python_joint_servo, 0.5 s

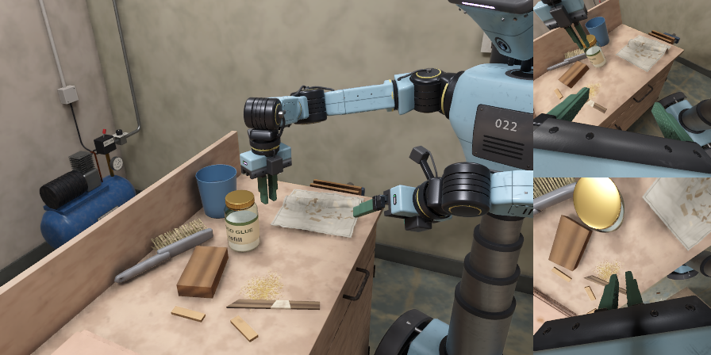R joints 79 50 -64 82 -100 106 127, 512 -357 200, 0 0 -100, -99 15 0, 13. L joints 94 23 -94 86 -47 50 -80, 456 -75 240, -16 -77 -62, -83 45 -34, 110. Torso joints 314. Camera 1106 326 712, -58 -67 -45, -73 68 -6
right.servo_j([1.375, 0.877, -1.119, 1.429, -1.744, 1.845, 2.219])
right.gripper.move(0.013)
left.servo_j([1.637, 0.399, -1.648, 1.506, -0.815, 0.870, -1.399])
left.gripper.move(0.110)
torso.move(0.314)

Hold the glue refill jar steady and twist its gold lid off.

right.servo_j([1.380, 0.968, -1.105, 1.308, -1.760, 1.835, 2.093])
right.gripper.move(0.096)
left.servo_j([1.637, 0.399, -1.648, 1.506, -0.815, 0.871, -1.400])
